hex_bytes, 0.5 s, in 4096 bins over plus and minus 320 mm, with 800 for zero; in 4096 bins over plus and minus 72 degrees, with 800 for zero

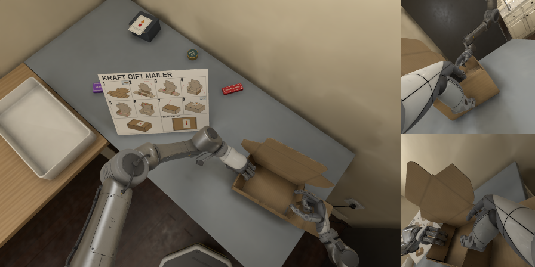R 351 953 87, -87 11 48, 49 11 87, 26, tips 14 22 132, 19 80 136, 7 48 67, -11 47 60. L 154 982 192, 34 92 -20, -79 40 47, 27, tips 15 -31 133, 24 -74 134, 7 -73 135, -11 -73 131. Base. Camera 1026, -1 93 35, 100 2 0

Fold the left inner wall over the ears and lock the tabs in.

800800800800800800B438008008008008008008008008008008008007FA81F8196E97F67FCFFF80E7637C87F98587E97FE83A7F78008187FC800800800
